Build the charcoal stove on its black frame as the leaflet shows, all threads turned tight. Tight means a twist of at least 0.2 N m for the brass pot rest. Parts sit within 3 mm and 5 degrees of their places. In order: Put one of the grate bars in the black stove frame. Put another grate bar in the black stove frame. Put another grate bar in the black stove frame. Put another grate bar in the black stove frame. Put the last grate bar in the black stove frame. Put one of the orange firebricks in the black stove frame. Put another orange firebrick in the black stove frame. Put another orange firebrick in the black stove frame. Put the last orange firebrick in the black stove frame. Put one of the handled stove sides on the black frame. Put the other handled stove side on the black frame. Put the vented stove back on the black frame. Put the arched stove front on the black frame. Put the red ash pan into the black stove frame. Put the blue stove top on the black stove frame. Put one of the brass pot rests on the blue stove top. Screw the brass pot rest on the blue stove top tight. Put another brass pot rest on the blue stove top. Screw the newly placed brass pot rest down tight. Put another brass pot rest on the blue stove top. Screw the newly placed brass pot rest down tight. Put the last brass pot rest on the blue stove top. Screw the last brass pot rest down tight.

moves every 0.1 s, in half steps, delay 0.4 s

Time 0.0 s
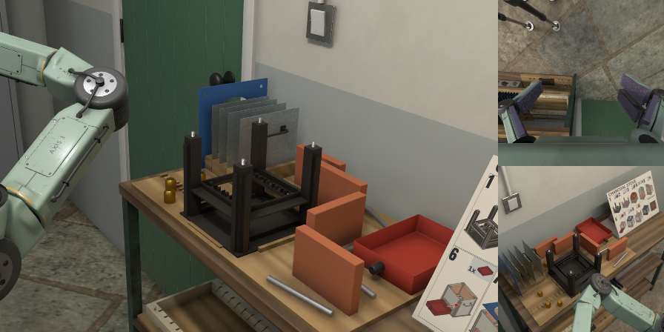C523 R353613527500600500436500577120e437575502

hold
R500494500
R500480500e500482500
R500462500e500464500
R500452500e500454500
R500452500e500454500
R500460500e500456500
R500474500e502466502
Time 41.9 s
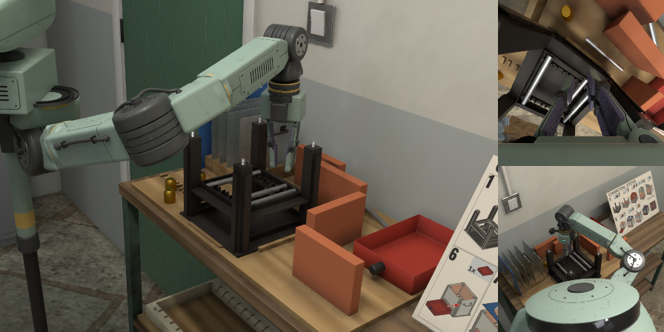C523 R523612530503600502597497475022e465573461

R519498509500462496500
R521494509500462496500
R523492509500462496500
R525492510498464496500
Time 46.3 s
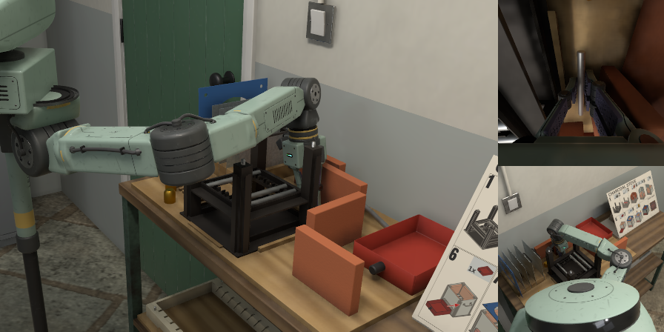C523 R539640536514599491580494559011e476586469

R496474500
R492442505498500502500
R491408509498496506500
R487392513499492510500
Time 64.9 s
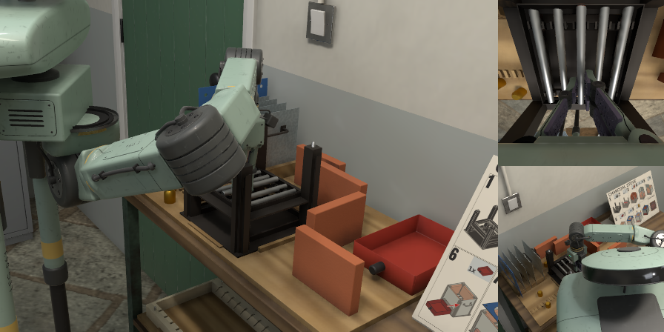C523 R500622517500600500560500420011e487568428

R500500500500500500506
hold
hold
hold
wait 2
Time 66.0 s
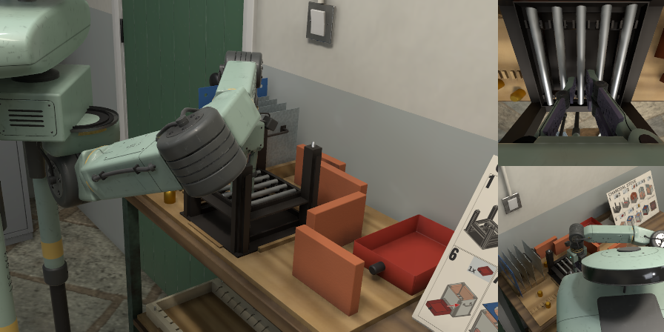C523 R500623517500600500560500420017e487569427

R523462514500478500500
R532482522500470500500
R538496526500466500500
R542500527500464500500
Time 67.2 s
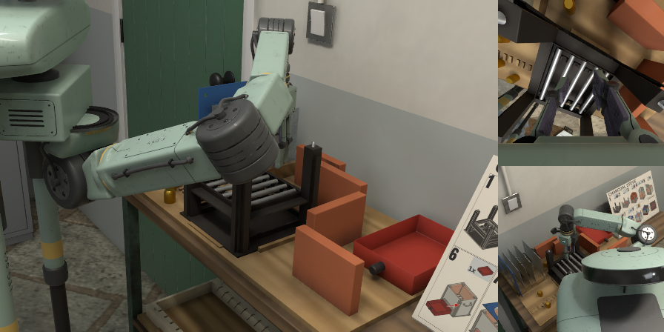C523 R516608528500600500591500459042e499570441

R549500511500464498500e513504521
R551504507500464498500e505492516
R552504503500462500500e505498514
R552502501500462500500
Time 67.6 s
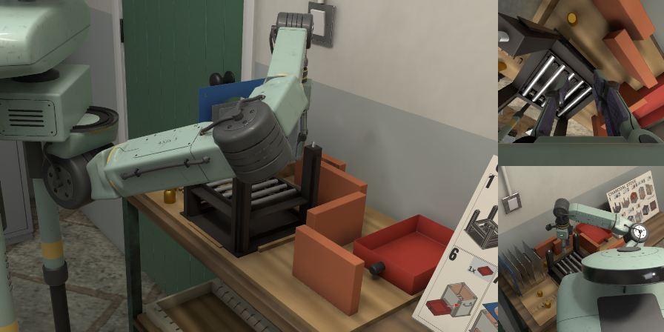C523 R526606532500600500599500486042e505572448

R552500499500462500500
R552496499500462498500e505496516
R552494497500464498500e499482514
R548492497500464498500e501488514
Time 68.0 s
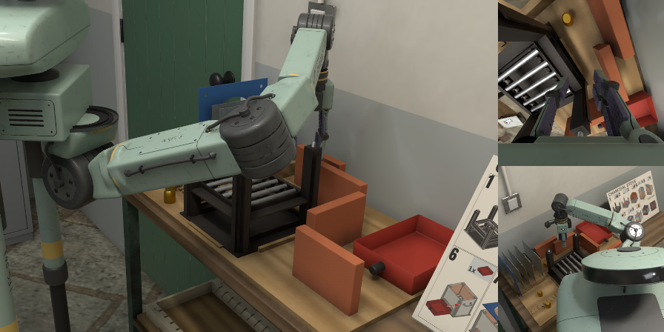C523 R536607533500600500599500513042e507573452

R544498497500468500500
R536508498500472500500
R524518500500482498500
R512522499500490498500
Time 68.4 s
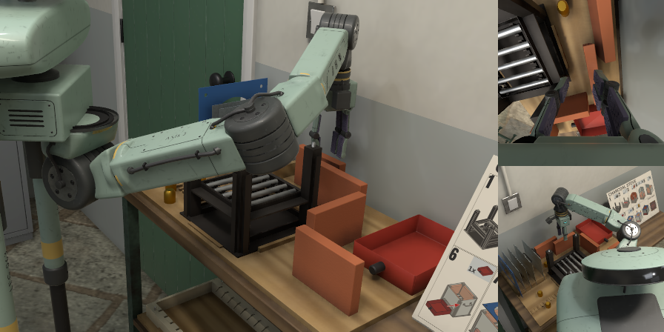C523 R547606533500600500592500539042e508573456

R504516500
hold
hold
R500500500
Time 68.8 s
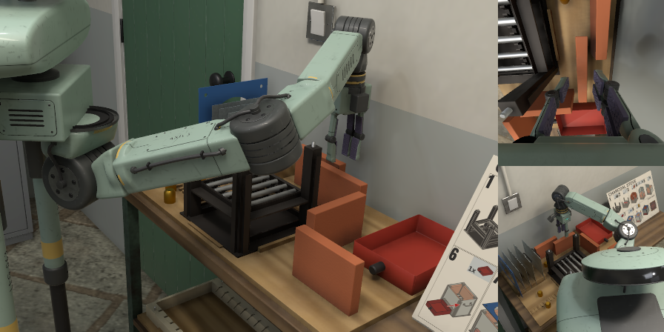C523 R554608533500600500584500555042e510574459

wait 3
R502524500
R502546500
R502560498
R500560500502498500500
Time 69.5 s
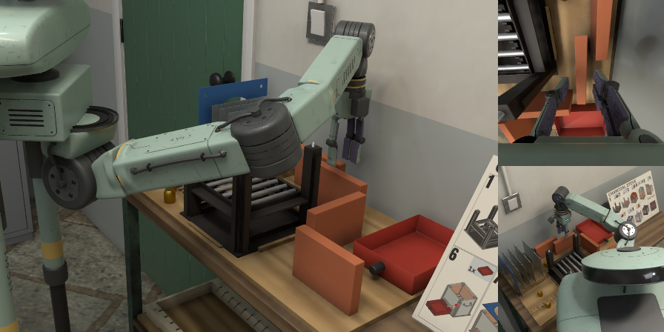C523 R554610533500600500583500555042e510575459

R500550500
R500534500
R500516500
hold
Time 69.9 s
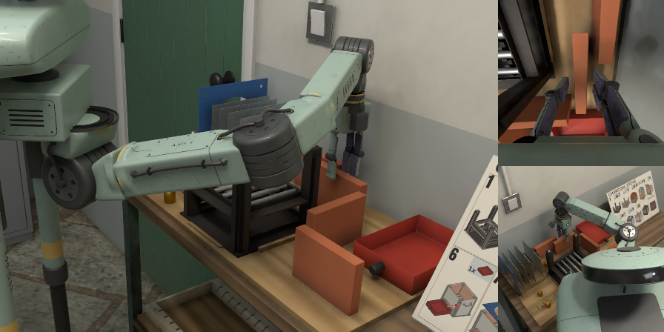C523 R555619532500600500583500555042e511579457

hold
R500500500500500500460
R500500500500500500460
R500500500500500500460
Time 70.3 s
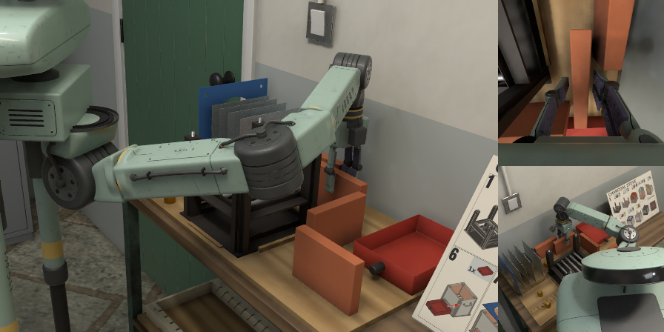C523 R555625533500600500583500556042e511583455

hold
hold
hold
hold
hold
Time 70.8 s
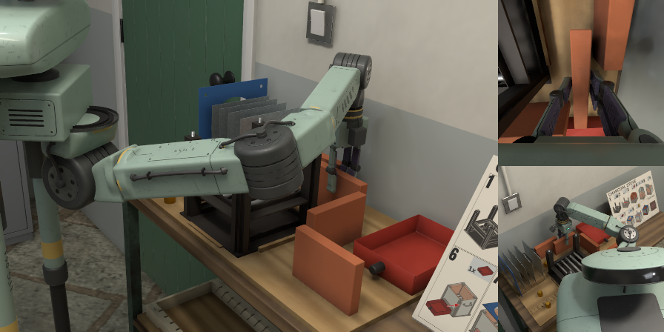C523 R555625533500600500583500556027e511583455

hold
hold
R500474500
R498448498
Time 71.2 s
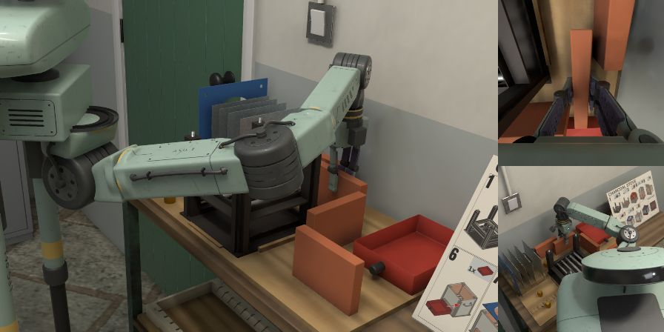C523 R555625532500600500583500556022e511583455

R488434495500500500500
R476434494498498500500
R460442503500494500500
R443452518500492500500
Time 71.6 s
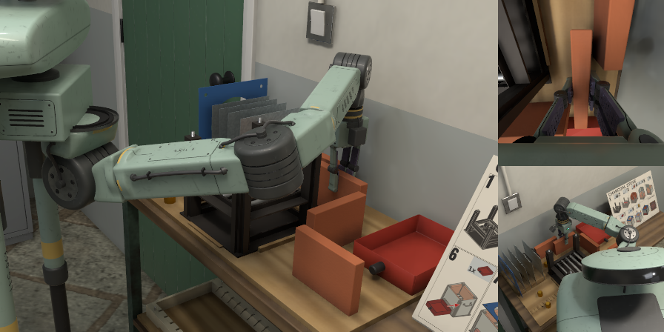C523 R555624532500600500583500556021e511582455

R436458526500492500500
R434458532500490500500
R442460530500490500500
R453468523500494500500
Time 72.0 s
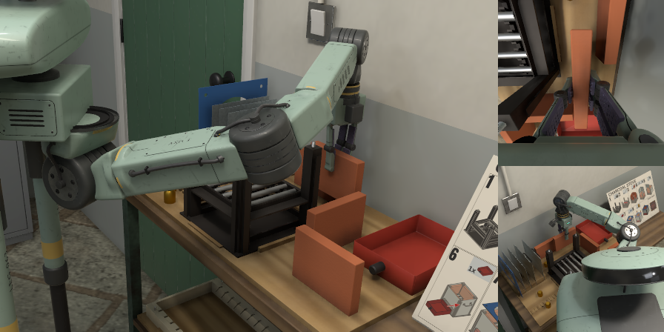C523 R550611532500600500582500558021e509576455

R467490512500496502500
R478508503
R490512499
R496502498
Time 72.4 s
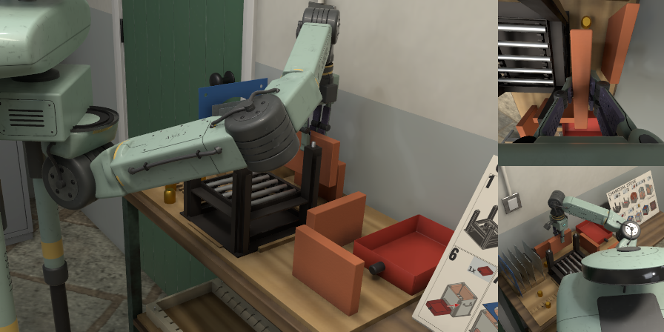C523 R537604538501600500578500563021e508571457

hold
hold
hold
R500496500
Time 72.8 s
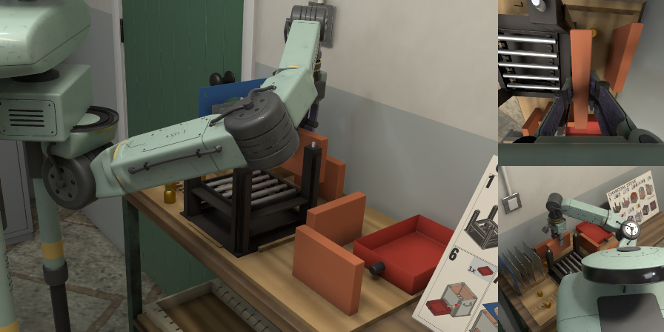C523 R532604539500600500576500564021e508571457

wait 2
R492504495
R485510489502500498500
R483508487
R485500491
R488498497500506500500
R490496497500510500500
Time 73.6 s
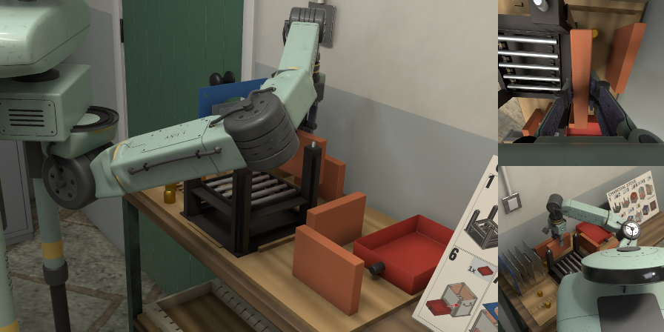C523 R531605539500600500577500564021e508571456

R492496495500508500500
R493494492500506500500
hold
hold
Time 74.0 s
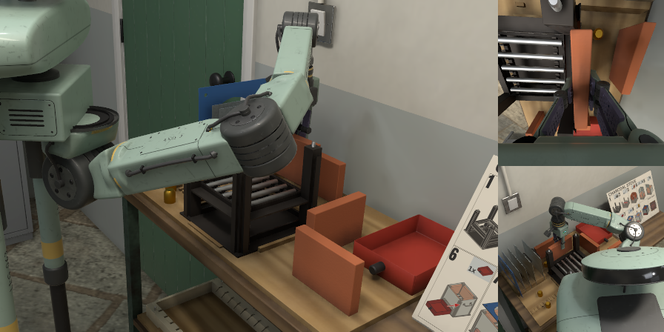C523 R528607537501600501578499562021e507572453

hold
R489496493
R481498485
R483502487
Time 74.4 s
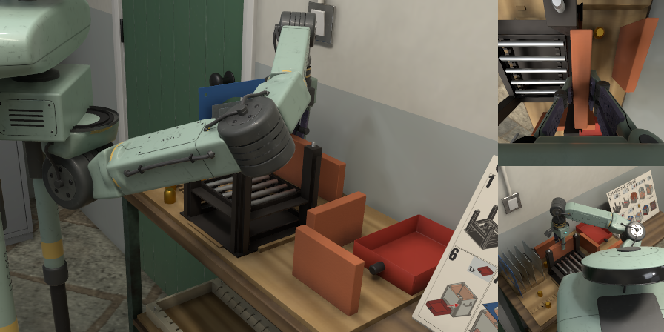C523 R527606536501600501580499559021e506572452

R489504493
R496502496
hold
hold
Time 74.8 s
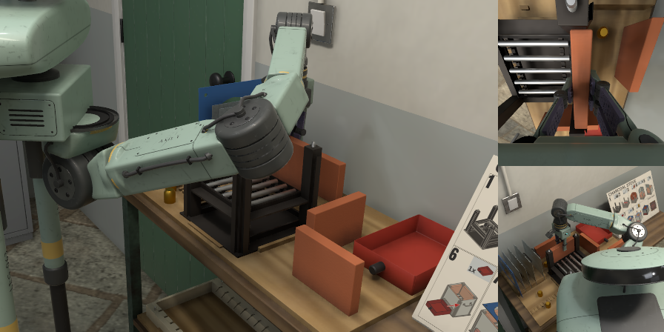C523 R524607534501600501580499559021e505572450

hold
R498500500500500500510
hold
hold
hold
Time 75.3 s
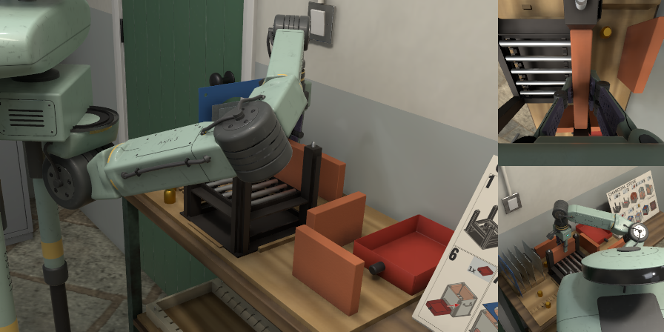C523 R524608534501600501580499559021e505572448

hold
hold
R500472500
R502444500
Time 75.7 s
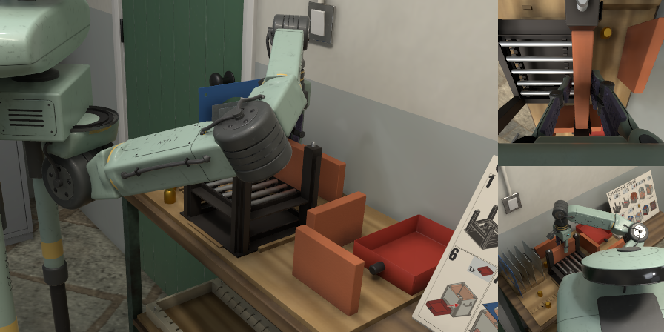C523 R523608534501600501580499559032e505572448

R502426502
R507428508500500500510
R522450523
R537480540498500502500
R554506557
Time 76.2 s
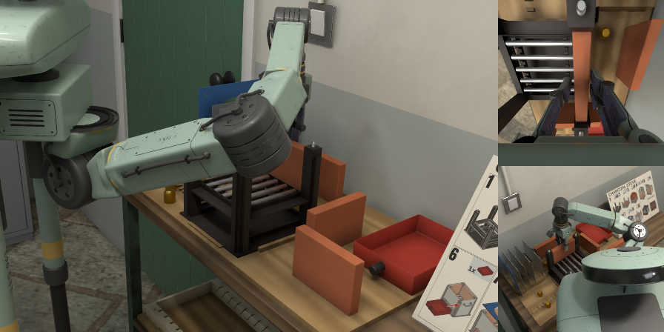C523 R524602534501600501580499559032e504570450

R565522568
R565542570
R561556568
R554560561
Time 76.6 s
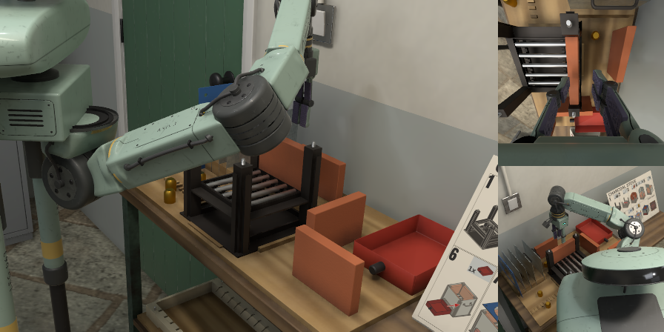C523 R528591538500600501581500559042e505564457

R543554549
R526546530
R511538513
R504522504
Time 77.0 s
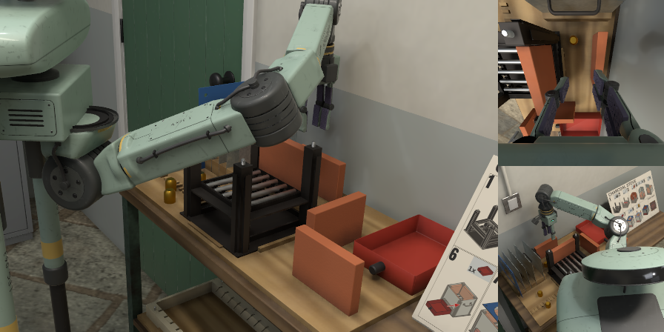C523 R541599552499600500581501559042e511567472

R502508500
hold
hold
hold
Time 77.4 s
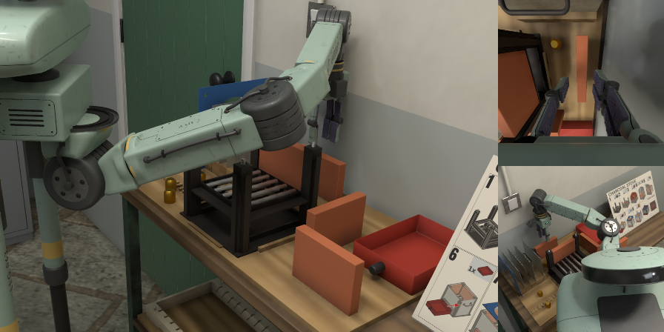C523 R547609559499600500580501559042e514572479

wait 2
R500524500
R500546500
R500560500
R500560498
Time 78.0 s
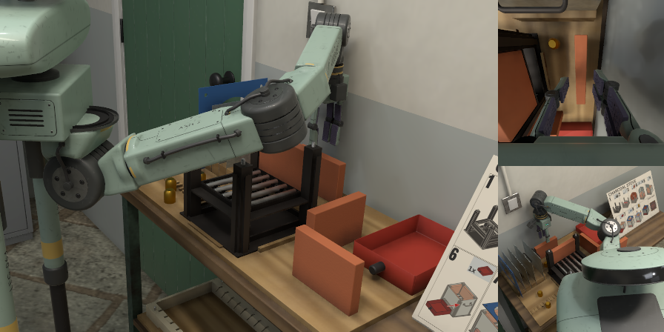C523 R547609559500600500581500559042e514573478

R500550498
R500532500
R500516502
hold
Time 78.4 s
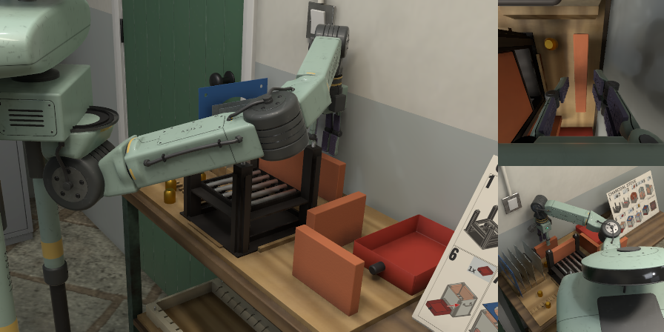C523 R547617559500600500580500559042e515576477

R500500500
R500498500500500500460
R500498500500500500460
R500500500500500500460
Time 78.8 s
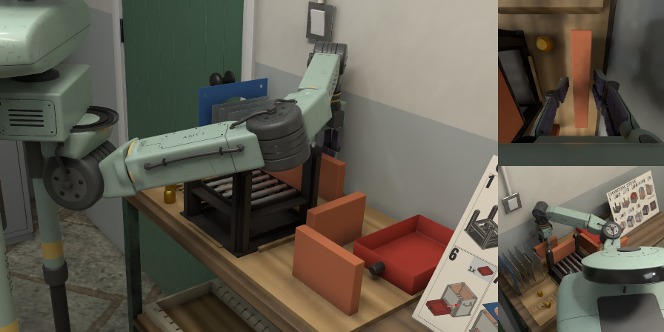C523 R547625559500600500581500559042e516580475

hold
hold
hold
hold
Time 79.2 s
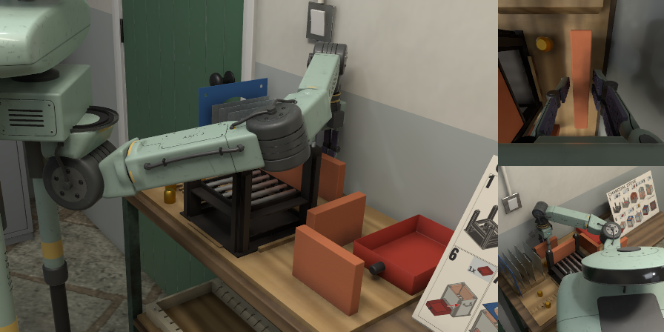C523 R547625559500600500581500559036e516580475

hold
hold
hold
R500474500
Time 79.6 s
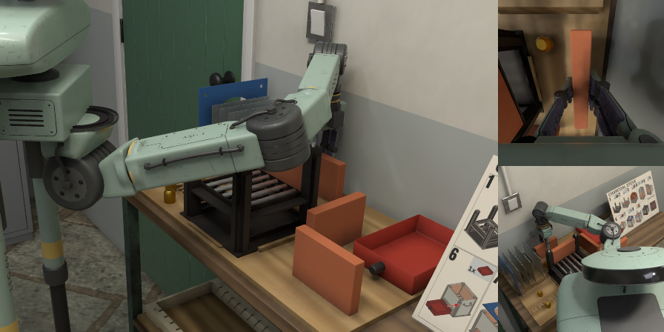C523 R547625559500600500580500559022e516580475

R502448496498502500500
R503428482500510498500
R506424464500520498500
R510436445500530498500
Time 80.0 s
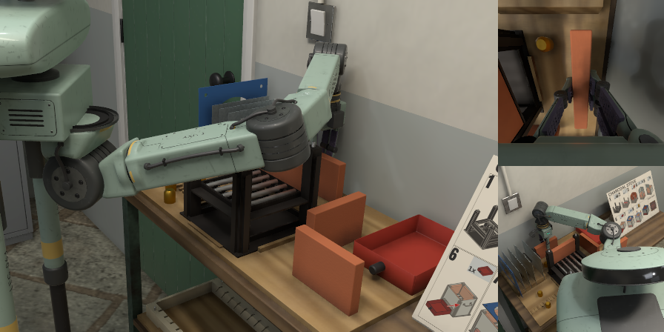C523 R547625559500600500580500559021e516580475

R512450435500536498500
R512458433500538498500
R512458433498540498500
R512456433500540496500
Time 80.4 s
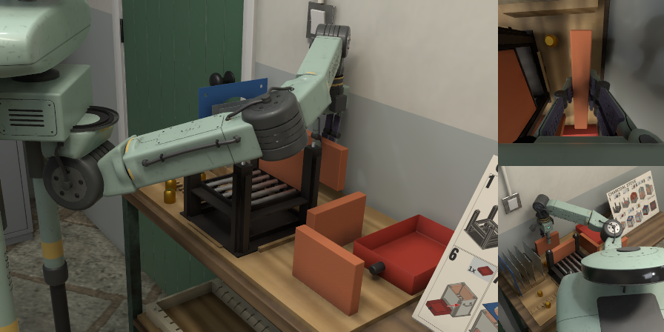C523 R548613555500600500585500553021e514574474

R512454433500538496500
R509452431500538496500
R507454431502538496500
R503458432502538496500
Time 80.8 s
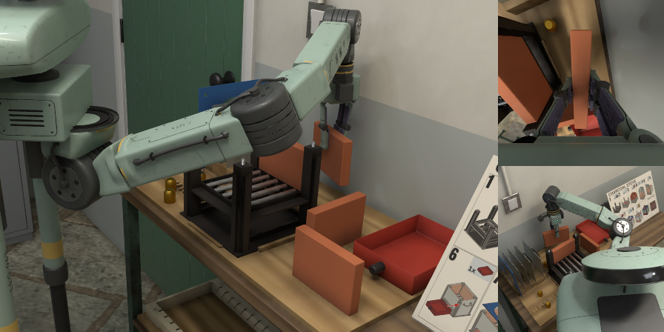C523 R550604541502600499596499528021e509568465

R499464426502538498500
R491472424502540498500
R483482425500538498500
R475492428500538500500
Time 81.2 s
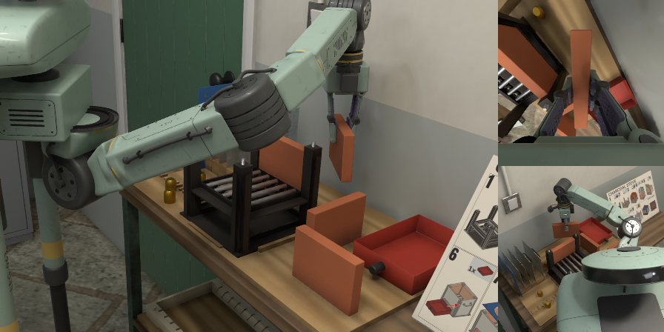C523 R552595527504600499600496500021e504563456

R466500434502538502500
R456508441502538504500
R448514449502538504500
R441518464502538504500
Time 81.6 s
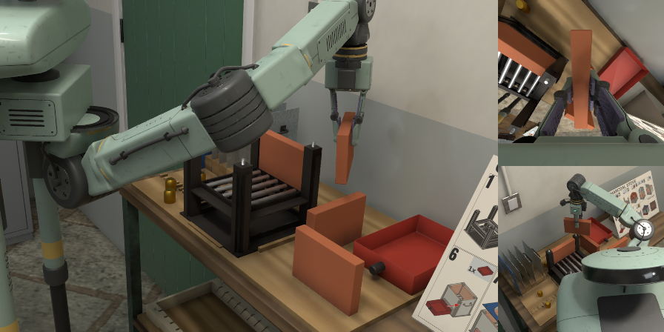C523 R551590511506600499596494472021e495560444

R434522472502538506500
R429532483500536506500e461512459
R433540492500530506500e481534461
R454538503500520504500e496534474
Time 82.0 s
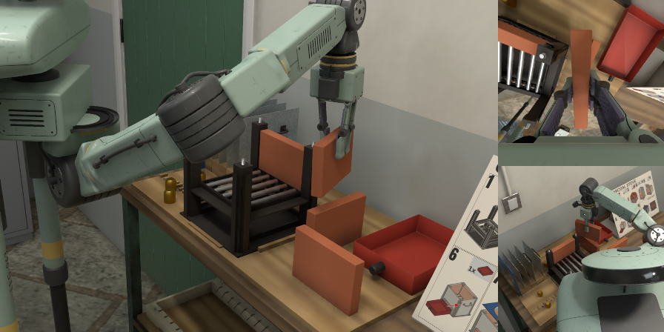C523 R542592498505600499584496446021e485559432

R474530506
R488514505500502502500
R496502502
hold
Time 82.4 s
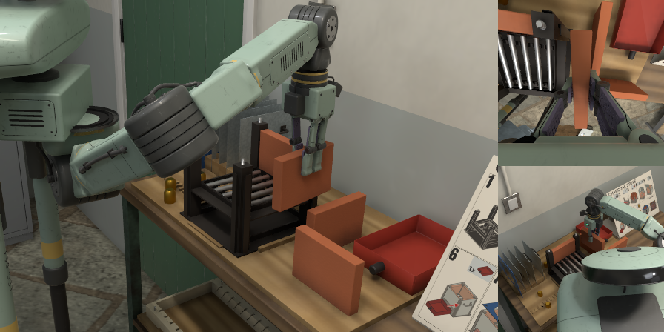C523 R528599494501600499567499426021e478562423

hold
hold
hold
hold
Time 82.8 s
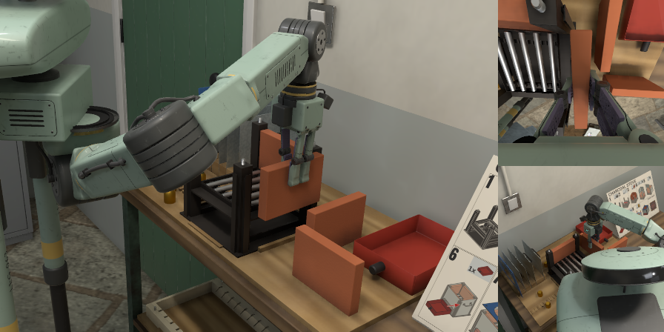C523 R525604495500600499564500423021e478565422

R493504509
R487510515502500498500
R487510517
R493502513
R495498512500504500500
R495496510500508500500
R495494508500508500500
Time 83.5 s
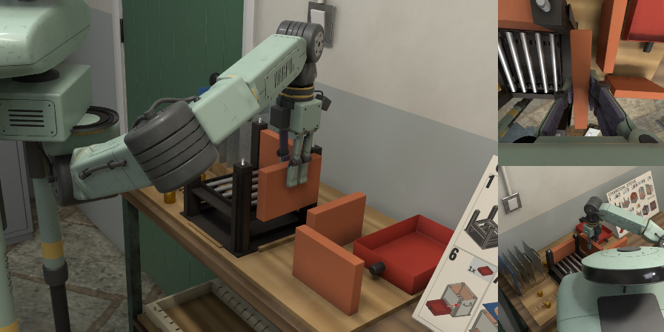C523 R524606497500600500564500423021e478565422

R494494506500508500500
hold
hold
hold
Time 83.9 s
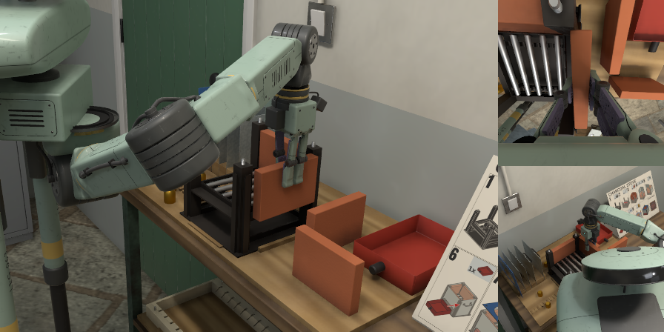C523 R522607499501600500562500422021e478565422

R493496509
R485498517
R485502519
R491504513
